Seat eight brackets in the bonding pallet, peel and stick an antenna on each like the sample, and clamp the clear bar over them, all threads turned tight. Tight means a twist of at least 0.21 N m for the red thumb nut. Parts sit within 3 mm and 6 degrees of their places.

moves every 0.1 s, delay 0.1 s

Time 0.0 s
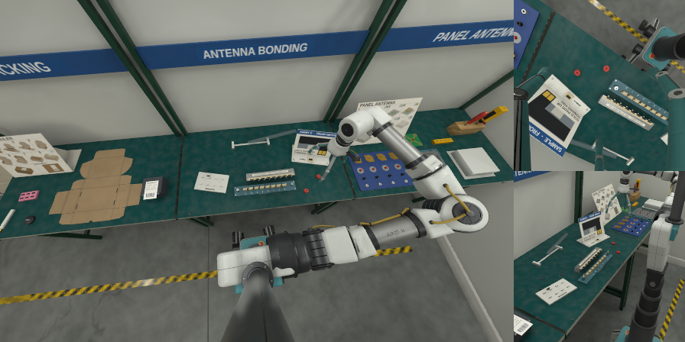C566 R584687342500600500401500484175t500404700i583548700m417548700e636620271

R499499499
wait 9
Rt500506500i495497500m505497500
R499498499t500512500i490494500m510494500
R499497499t500512500i490494500m510494500
Rt500511500i491495500m509495500
Rt500511500i490495500m510495500
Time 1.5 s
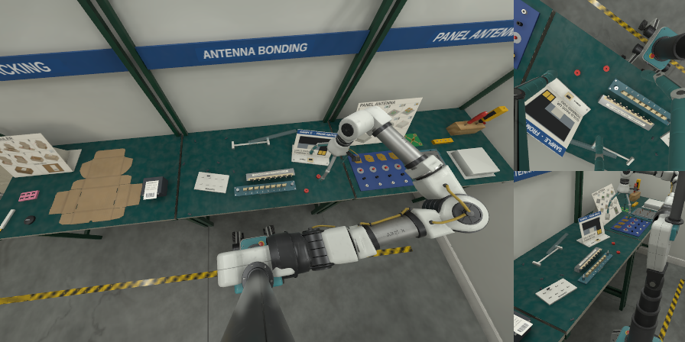C566 R584687342500600500401500484156t500415700i573542700m427542700e636620271

Rt500511500i491495500m509495500
Rt500511500i491495500m509495500
Rt500511500i491494500m509494500
Rt500511500i491494500m509494500
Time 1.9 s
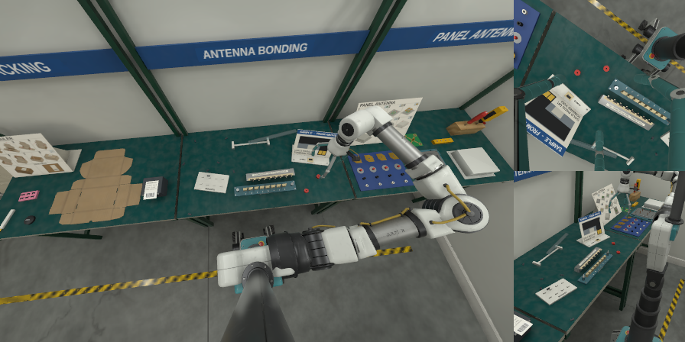C566 R584687342500600500401500484129t500430700i562536700m438536700e636619270

Rt500511500i490494500m510494500
Rt500511500i490495500m510495500
Rt500511500i490495500m510495500
Rt500512500i490494500m510494500
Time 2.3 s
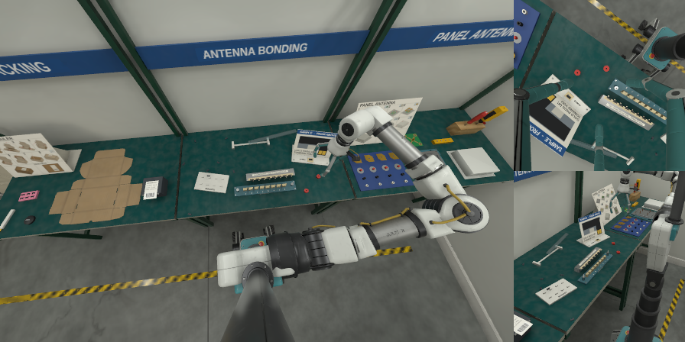C566 R584687342500600500401500484100t500445700i549528700m451528700e636619270

Rt500512500i490494500m510494500
Rt500512500i490494500m510494500
Rt500512500i489494500m511494500
Rt500512500i489494500m511494500
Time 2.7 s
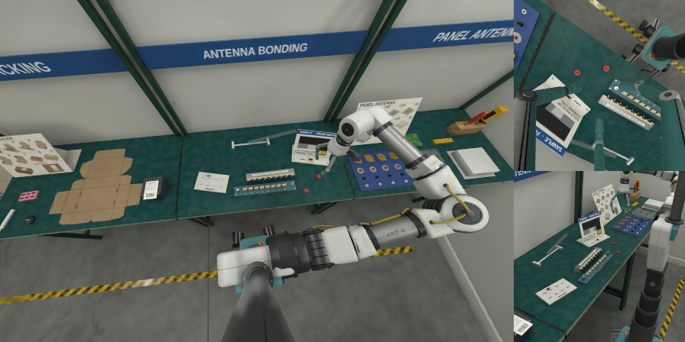C566 R584687342500600500401500484070t500460700i537521700m463521700e636619270

Rt500513500i489494500m511494500
Rt500513500i489494500m511494500
Rt500513500i489493500m511493500
Rt500506500i489493500m511493500
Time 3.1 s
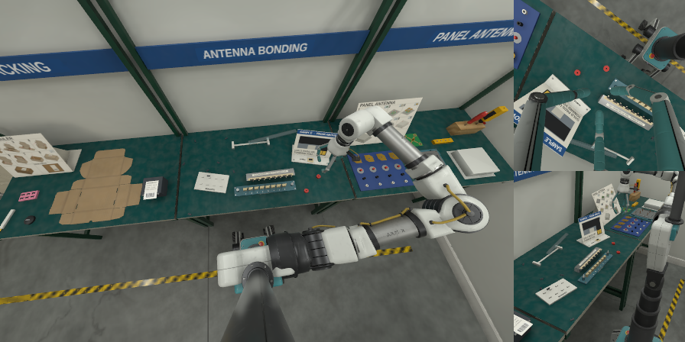C566 R584687342500600500401500484038t500477700i523514700m477514700e636619270

Rt500504500i495497500m505497500
Rt500503499i498499499m502499499
Rt500507498i494497497m506497497
Rt500501500i498499500m502499500
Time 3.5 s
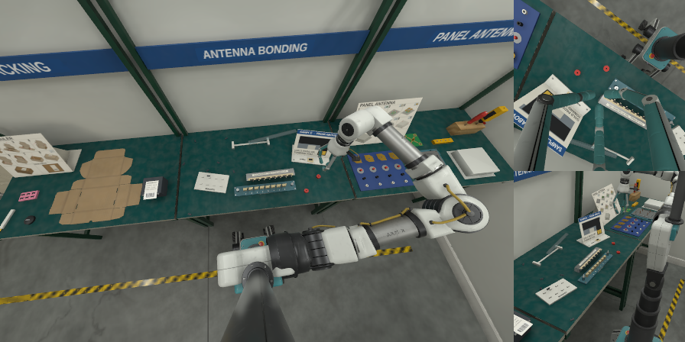C566 R584687342500600500401500484018t500486700i514508700m486508700e636619270

hold
Rt500497501
hold
hold
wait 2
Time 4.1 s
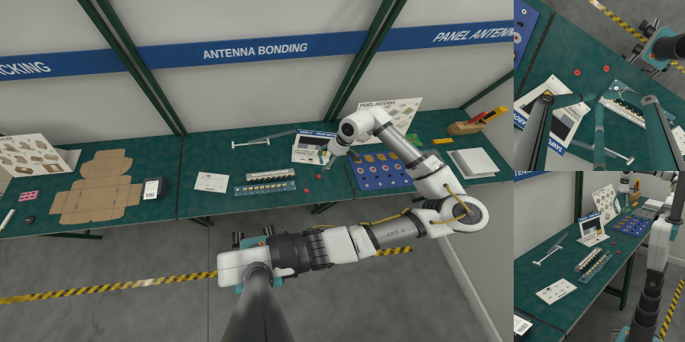C566 R584687342500600500401500484015t500486700i512507700m488507700e636619270

R498498498
R497498498
hold
R498498498
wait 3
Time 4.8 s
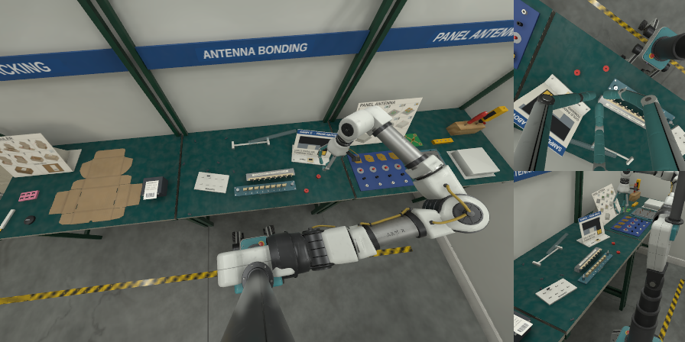C566 R584686342500600500401500484015t500486700i512507700m488507700e636619270

B501503503
B502511512
B504524526
B505538539
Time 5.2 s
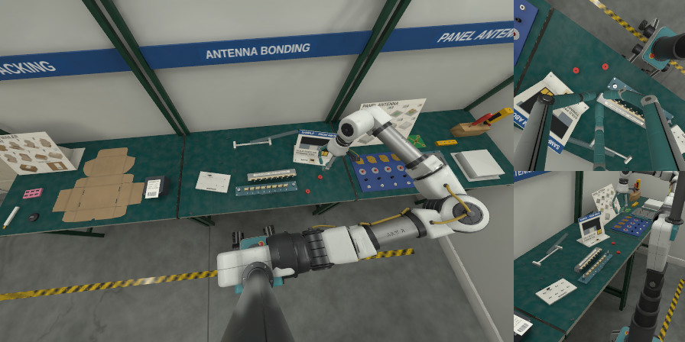C565 R582687342499600500401499484015t500486700i512507700m488507700e634619269

B507549551
B508558560
B508563567
B508565570
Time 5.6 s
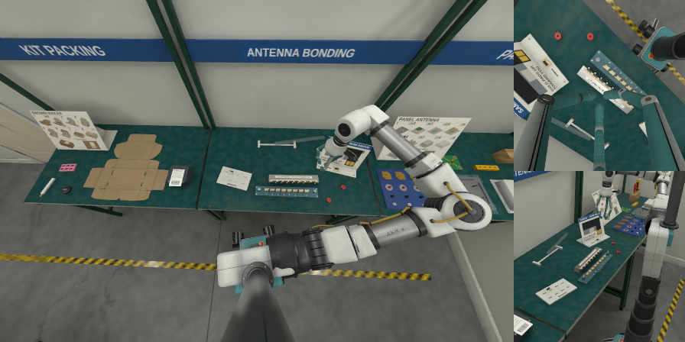C566 R579686341500600500401500484015t500486700i512507700m488507700e635616267

B508564570
B508562567
B507556562
B506549554
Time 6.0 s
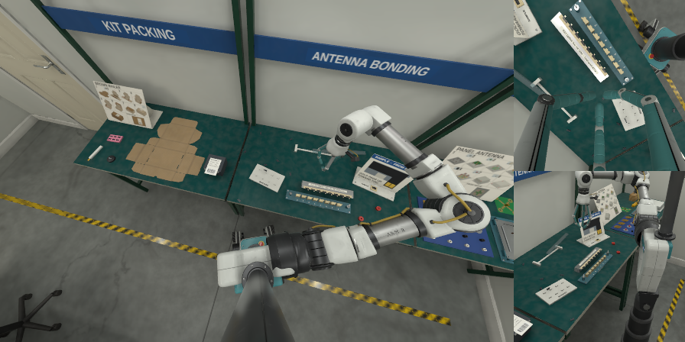C566 R583686341500600499401500484015t500486700i512507700m488507700e640618267

B506539543
B504527530
B502514515
hold
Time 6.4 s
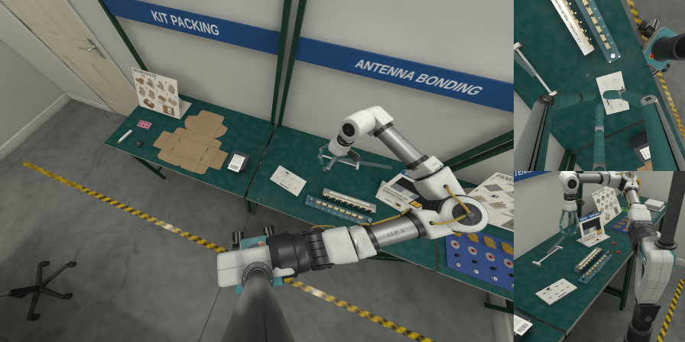C566 R586686342500600499401500484015t500486700i512507700m488507700e642620269

hold
hold
hold
hold
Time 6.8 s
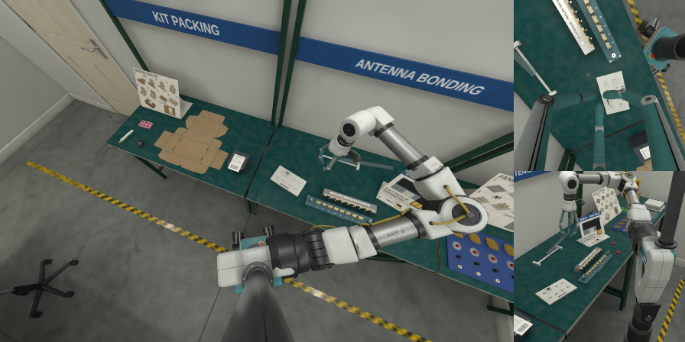C566 R585687342499600500401499484015t500486700i512507700m488507700e637621270

hold
hold
hold
hold
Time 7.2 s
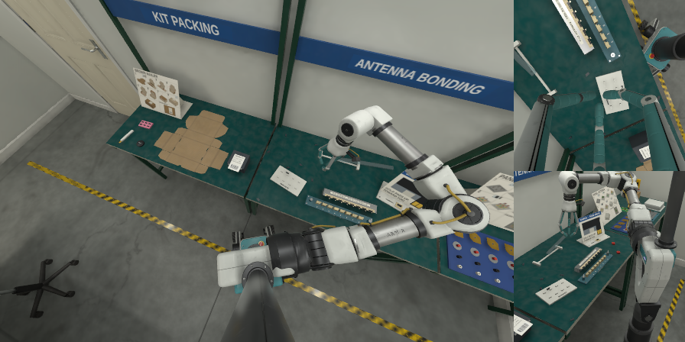C566 R584686342500600500401500484015t500486700i512507700m488507700e636619270

hold
R499500499
R499504499e499501497
R499512499e497502496
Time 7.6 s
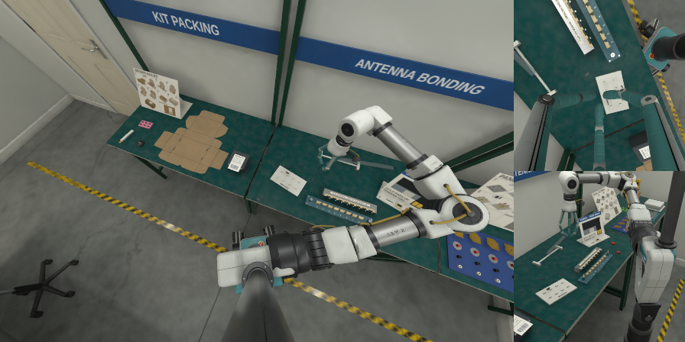C566 R584686342500600500401500484015t500486700i512507700m488507700e636619270

R499521499e495505495
R499530500e495511496
R499532500e496516497
R499529500500500500500e497519498
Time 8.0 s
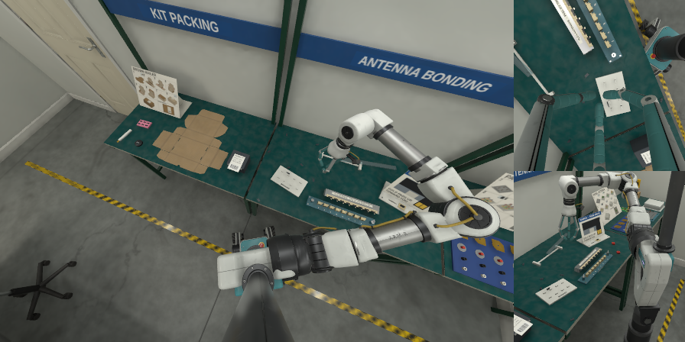C565 R584688339500600500401500484015t500486700i512507700m488507700e635614267

R499527499e498521498
R499525499e498521498
R499525498e498522498
R498524499e498521498
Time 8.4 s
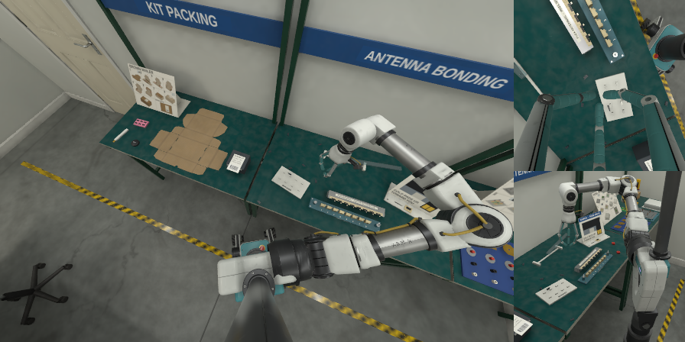C566 R585689334500600499401500484015t500486700i512507700m488507700e635610260

R498523498e497519497
R499517498e495516495
Re495509493
hold
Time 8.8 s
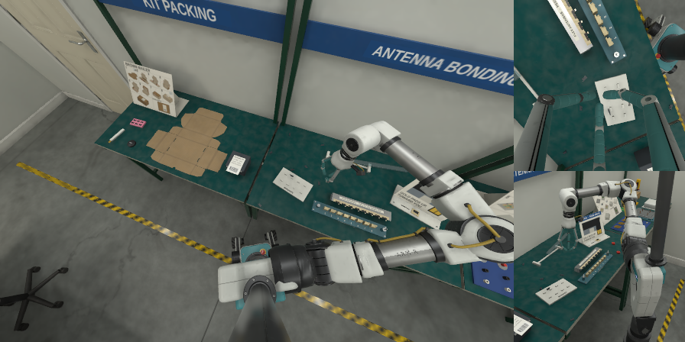C566 R586688327500600499401500484015t500486700i512507700m488507700e634607253

hold
hold
hold
hold
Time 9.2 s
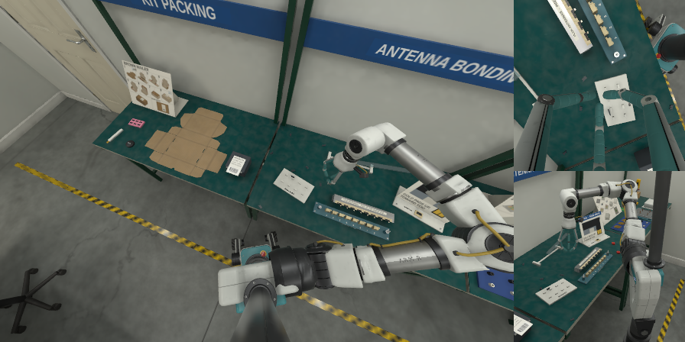C566 R586686325500600500401500484015t500486700i512507700m488507700e633605249

hold
R496500499501499502500
R490501499501497505500e504507498
R483503500501495509500e506510497
R475504500502493513500e507512497
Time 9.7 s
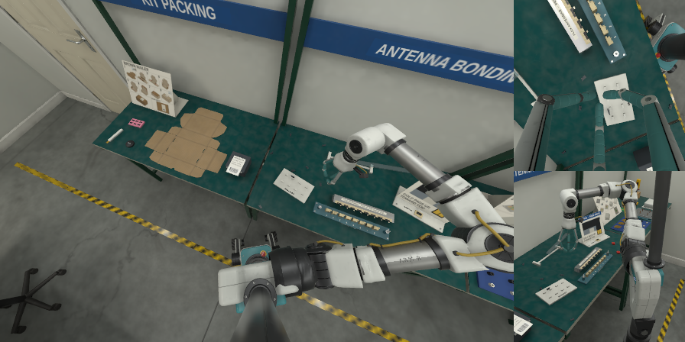C566 R586686325498600500401498483015t500486700i512507700m488507700e634606249

R467505502503491518500e510518496
R458504503505489523500e513523495
R451500505507487528500e514528495
R444495508510487532500e515533496
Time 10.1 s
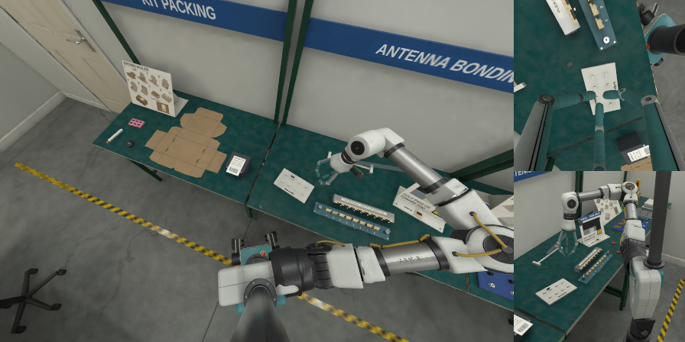C566 R576688325481598502405482474015t500486700i512507700m488507700e636609248

R440489512513487535500e516537496
R437482517516489538500e516541498
R437474523519491540500e515545501
R439467529522494541500e514548503
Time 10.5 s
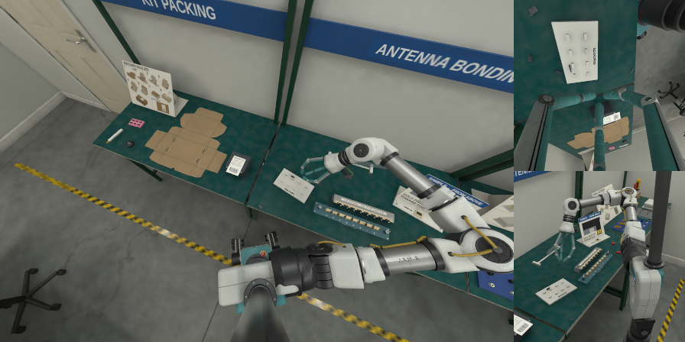C566 R556685329447585507421455458015t500486700i512507700m488507700e640619247

R445462536524498540500e512549506
R453460542524504539500e510551508
R462463549523509536500e507552513
R470470555521514532500
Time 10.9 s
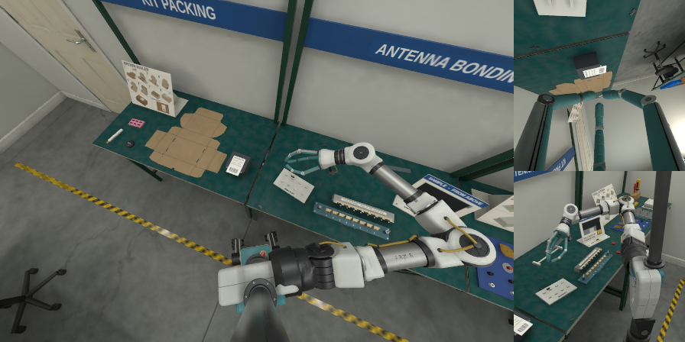C566 R536672340417551520448438441015t500486700i512507700m488507700e644634249

R477484560517518527500
R480503562512521520500
R480526559506522511500e494546532
R476549552500521502500e490541536
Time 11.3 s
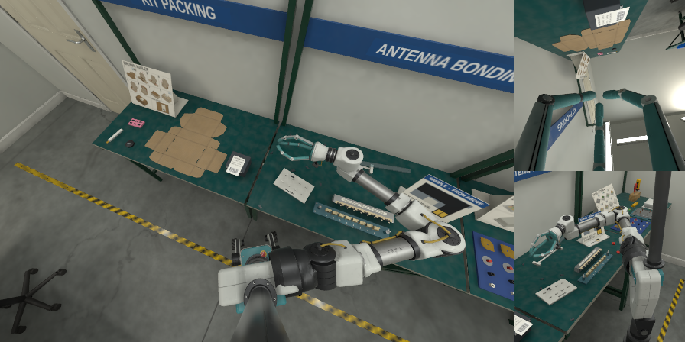C566 R527662359410517541459435436015t500486700i512507700m488507700e645650256

R472557538495516495500e487534536
R472550523490511493500
R482529512483509496500
R499508507475513501500
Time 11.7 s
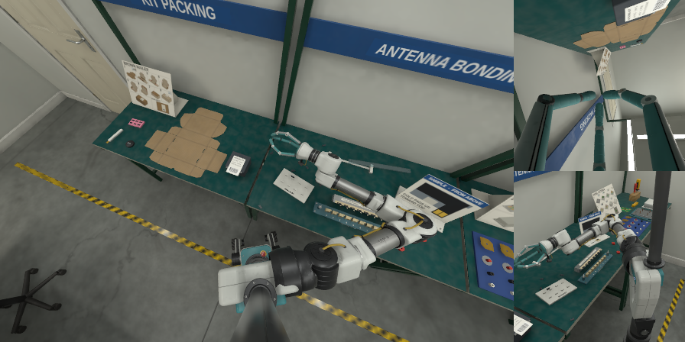C566 R520678374419517557448434446015t500486700i512507700m488507700e641662267

R509502504468517503500
R510510499467518498500
R507524495469516491500
R504532489472513484500
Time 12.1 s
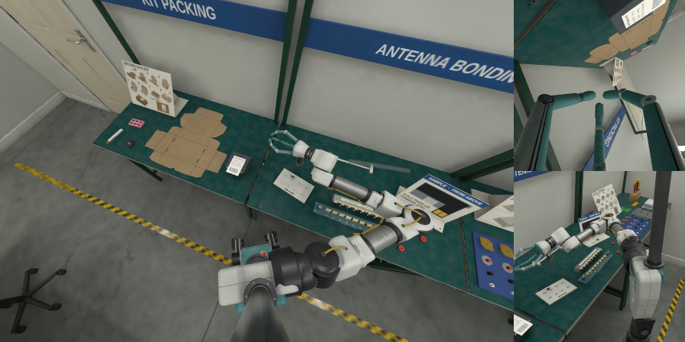C566 R522682377428533561443421476015t500486700i512507700m488507700e640660271

R504535482474510480500
R507533476476508477500e488493526
R510529471478507476500e489489525
R514525468480505474500e488486525
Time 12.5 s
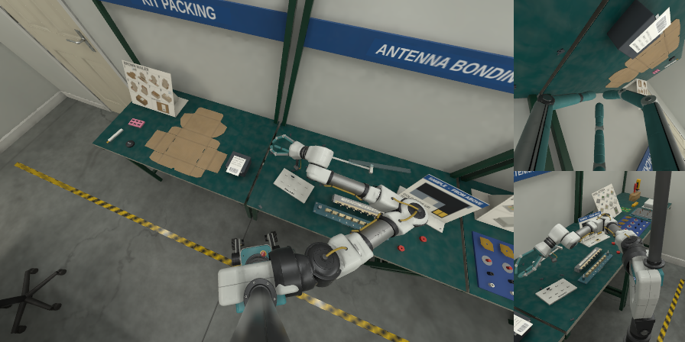C566 R525695373444562555429430506015t500486700i512507700m488507700e637660278

R518522467483503473500e487486524
R521517469485501471500e487485524
R524513470487499471500e486485523
R526507473489498471500e486484522
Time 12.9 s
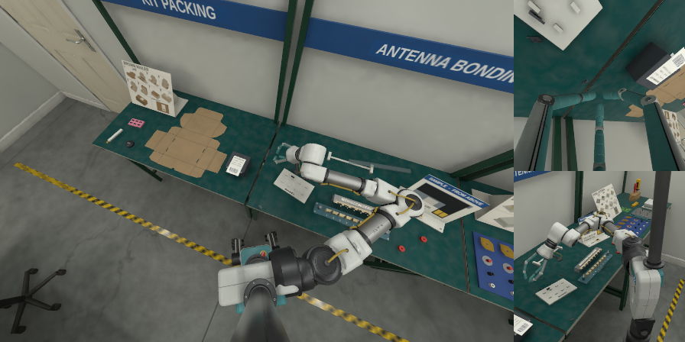C566 R531704362467584543413455520015t500486700i512507700m488507700e633655285

R527503475491498472500e486485520
R527498478492498474500e488485517
R526495480493498476500e488484515
R524492482494498478500e489485513
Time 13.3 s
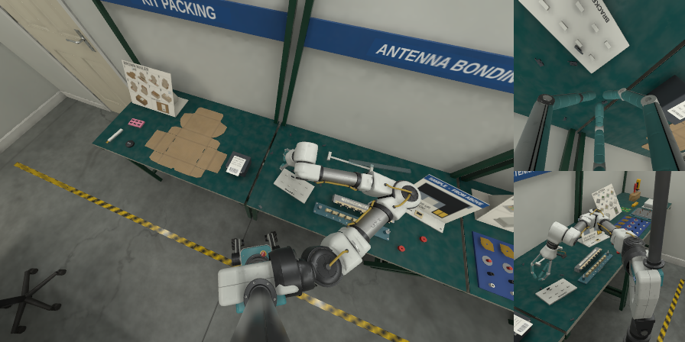C566 R542707354493594533404485522015t500486700i512507700m488507700e629650292

R522491485495499481500e491486510
R519490487497499483500
R516491490497499486500
R512492493498499490500
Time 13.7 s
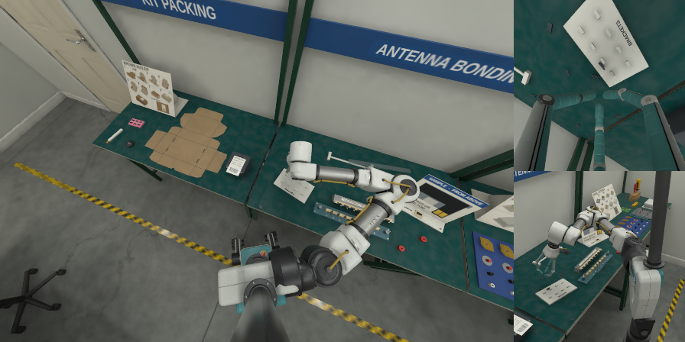C566 R550705349513595528402507520015t500486700i512507700m488507700e626646296

R507494495499499493500
R504496496499500496500
R501497497
hold
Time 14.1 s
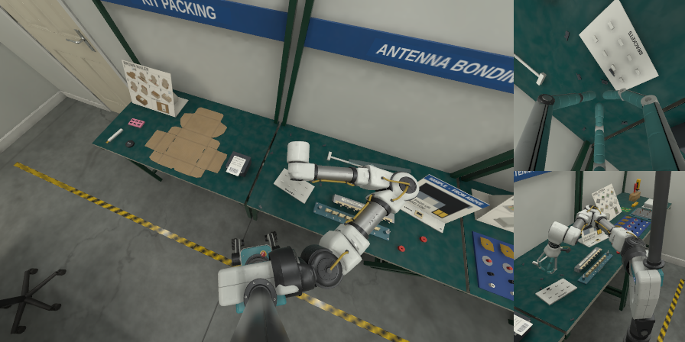C566 R554703347521594527403516519015t500486700i512507700m488507700e624644297

hold
R499513499
R499529499
R499548499e504520497
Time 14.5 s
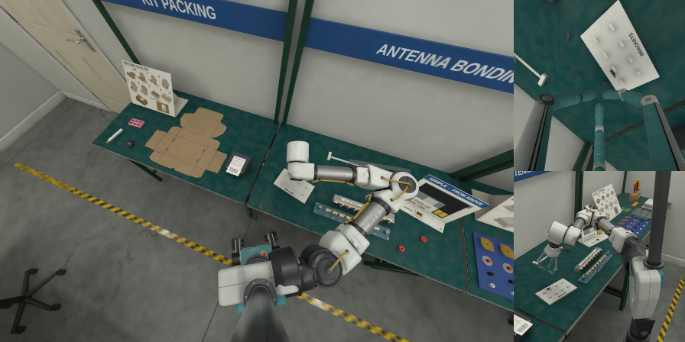C566 R555703347522594526403517519015t500486700i512507700m488507700e624644298

R499558499501500500500e505523496
R499557499
R499549499
R499532499
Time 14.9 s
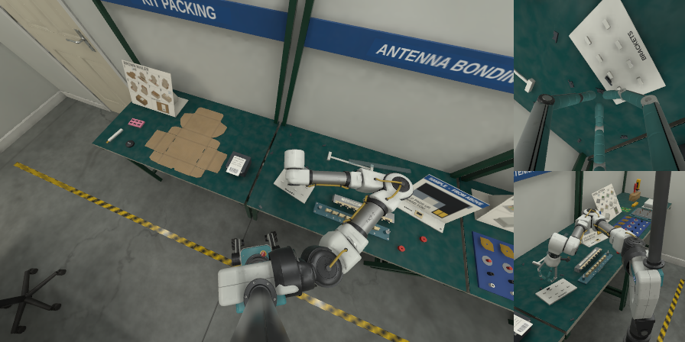C566 R555719347522594526403517519015t500486700i512507700m488507700e625651298

hold
hold
hold
hold
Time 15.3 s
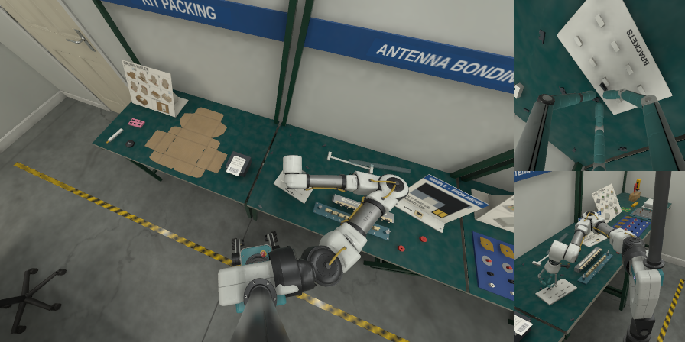C566 R555728347522594527403517519015t500486700i512507700m488507700e625654298

hold
R499507499
R498514499
R499518499
R499515500
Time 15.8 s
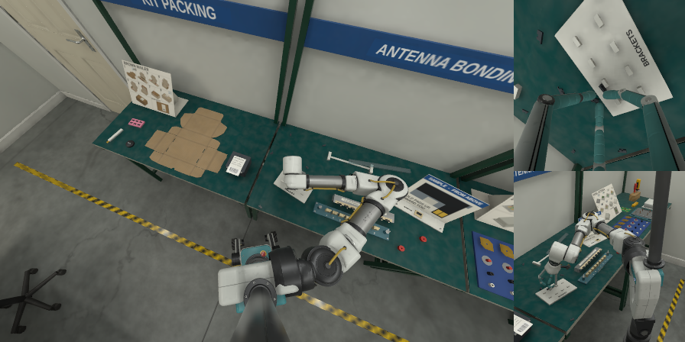C566 R555730347522594526403517519015t500486700i512507700m488507700e625655298

R501509502
R503504506
R505501508
R505498509
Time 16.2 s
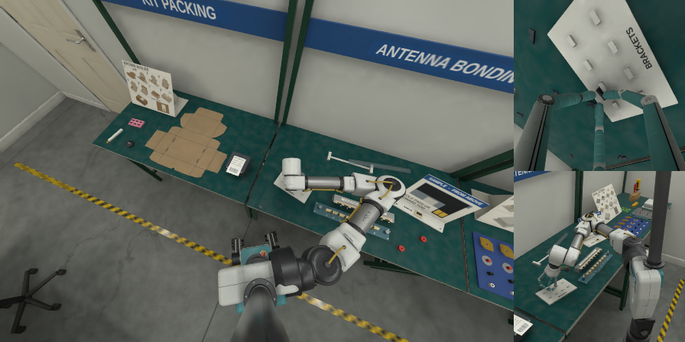C566 R555734348522594527403517519015t500486700i512507700m488507700e624657298

R503491506498497501500
R501484503494493502500
R500481503487485505500
R500481504482477508500
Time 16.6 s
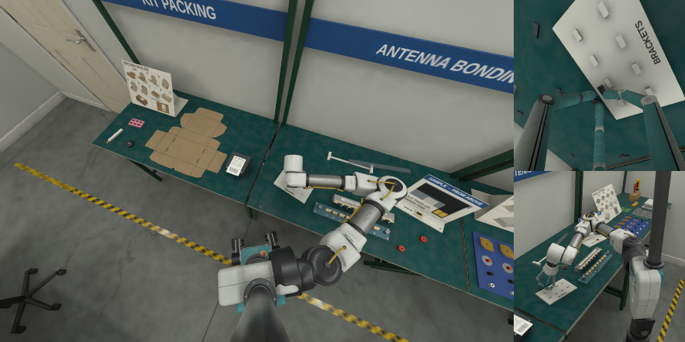C566 R556732350521595525403517517015t500486700i512507700m488507700e625656297

R500484506478471512500
R500485506478470513500
R500489504484477511500
hold
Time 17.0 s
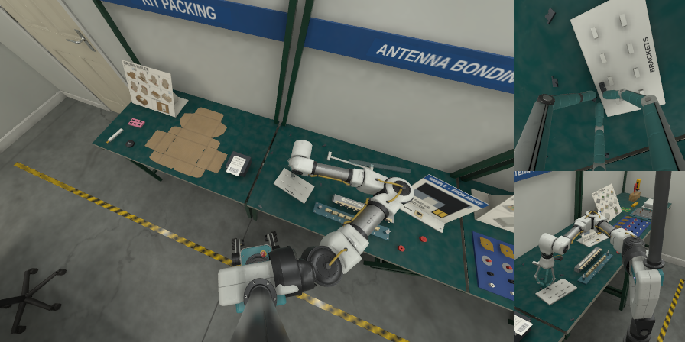C566 R556728351507599508401507488015t500486700i512507700m488507700e627653295

hold
hold
R499498499
hold
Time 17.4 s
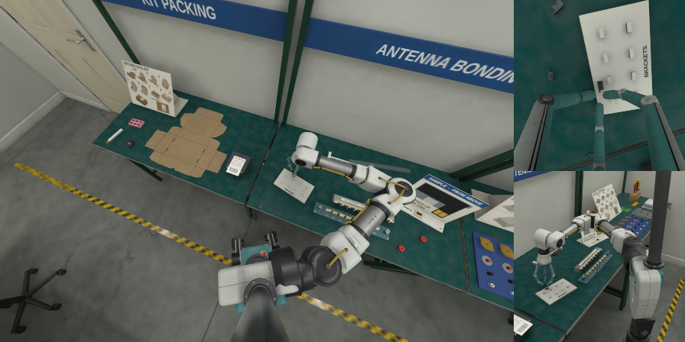C566 R555726351500600500403500476015t500486700i512507700m488507700e628652294

R499499499500502500500
R500500498500512500500e500497499
R501500497500524500500
R502501495500533500500
R503501495500538500500
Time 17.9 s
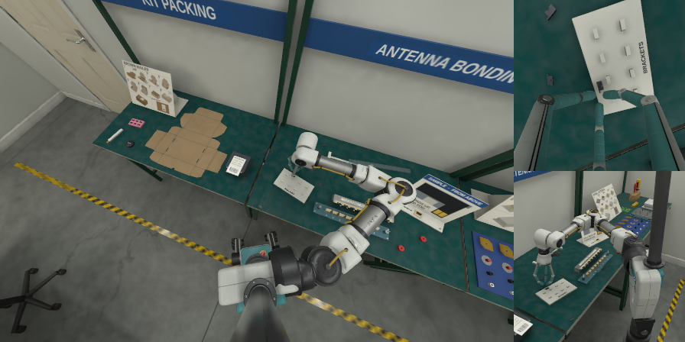C566 R555727351500600500401500490015t500486700i512507700m488507700e628652294

R503501495500539500500
R502501495500540500500
R502501495500540500500
R502501495500538500500
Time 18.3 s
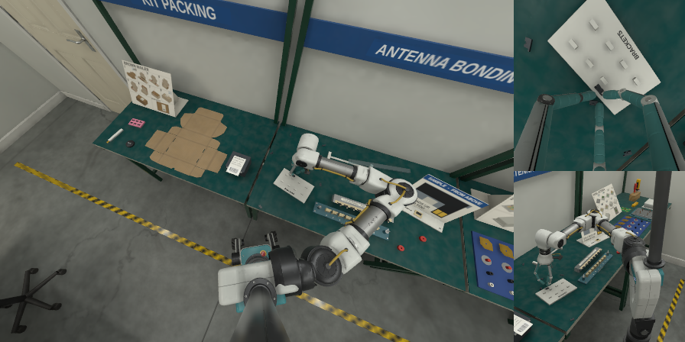C566 R556728350500600500405500531015t500486700i512507700m488507700e628652293

R502500496500528500500
hold
R500499498500507500500
R499499499
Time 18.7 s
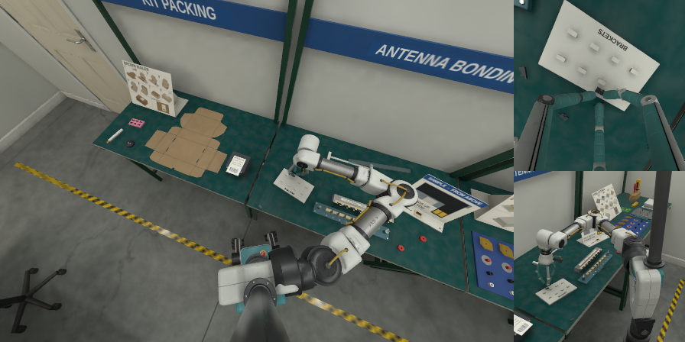C566 R557728349500600500418500557015t500486700i512507700m488507700e629653292

hold
hold
R498509499500501500500e499500501
R498518499500502500500
R498522499
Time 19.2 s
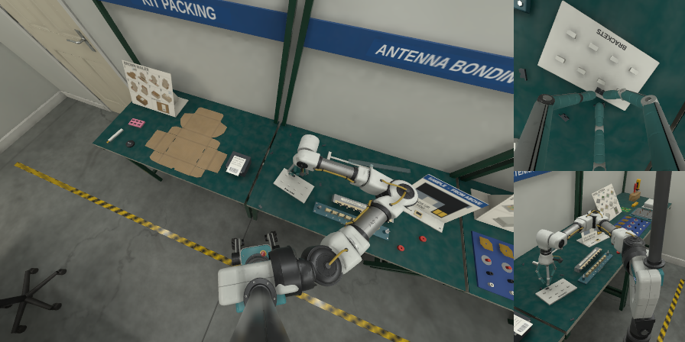C566 R557729349500600500419500558015t500486700i512507700m488507700e629653292

R499519499
R499512499
hold
hold
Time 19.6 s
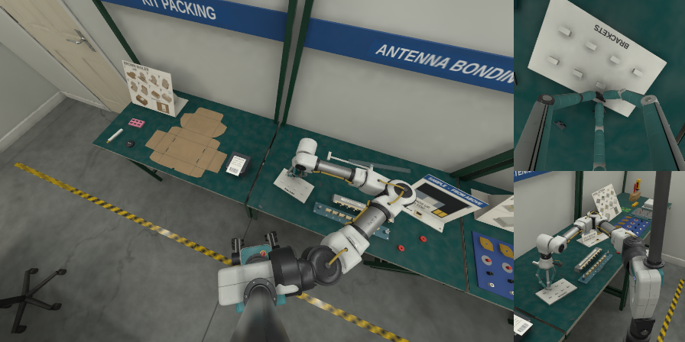C566 R557735349500600500420500560015t500486700i512507700m488507700e629654292

Rt500503500i497498500m503498500
Rt500502499i497498499m503498499
Rt500503499i496498499m504498499
Rt500501500i499500500m501500500
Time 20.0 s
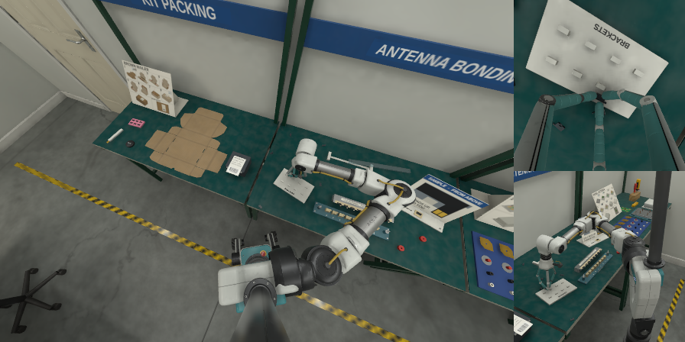C566 R557736349500600500420500560010t500488699i510506699m490506699e629655293

Rt500502500i497499499m503498499
hold
Ri497498499
hold
